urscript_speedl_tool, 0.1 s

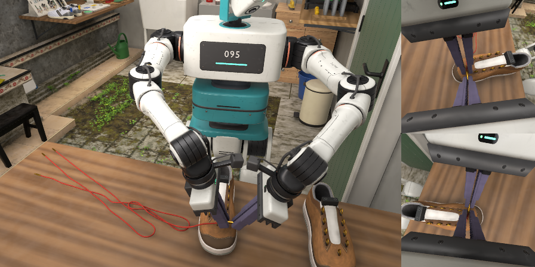R 65 611 544, 33 94 12, -12 17 -98, 10. L 101 615 540, -44 87 21, 13 -17 98, 4. Base. Camera 695, 1 54 84, 100 -1 0

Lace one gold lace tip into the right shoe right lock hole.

speedl(in_tool([0.000, -0.001, 0.005, 0.00, 0.00, 0.00]), a=5) # right
rq_move(235) # right
speedl(in_tool([0.000, 0.000, 0.000, 0.00, 0.00, 0.00]), a=5) # left
rq_move(255) # left
set_base([0.000, 0.000, 0.00])
